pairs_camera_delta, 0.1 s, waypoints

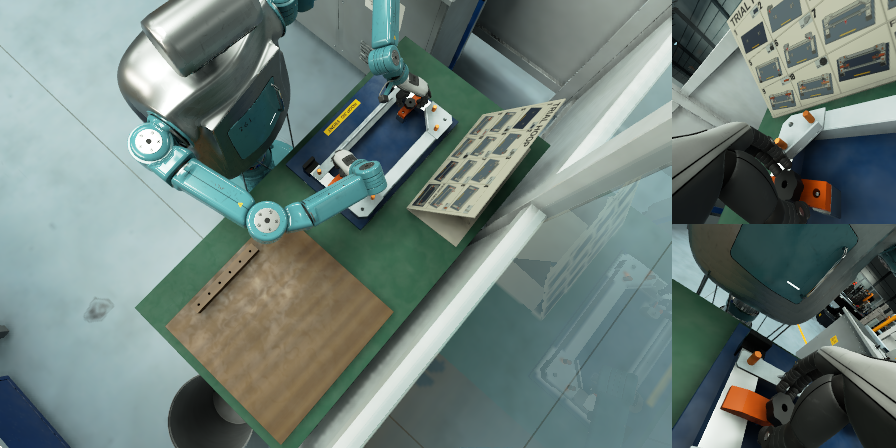R 24 -154 1192, 0 22 98, -48 -86 19, 43, tips 15 18 124, 21 75 125, 4 76 126. L 233 -378 1243, -1 23 97, -100 2 -1, 42, tips 15 -18 124, 21 -75 126, 4 -76 125. Base. Camera 1201, 0 -23 -97

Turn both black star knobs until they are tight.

R: position x=+1 y=+0 z=+0 rotation rx=-0.5 ry=-3.2 rz=-15.6 thumb thumb_x=+0 thumb_y=+0 thumb_z=+0 index index_x=+0 index_y=+0 index_z=+0 middle middle_x=-1 middle_y=+0 middle_z=+0 | L: position x=+1 y=+0 z=+0 rotation rx=+0.2 ry=-3.6 rz=-15.8 grip=+1 thumb thumb_x=+0 thumb_y=+0 thumb_z=+0 index index_x=+0 index_y=+0 index_z=+0 middle middle_x=-1 middle_y=+0 middle_z=+0 | base forward=+0 left=+0 turn_left=+0.0
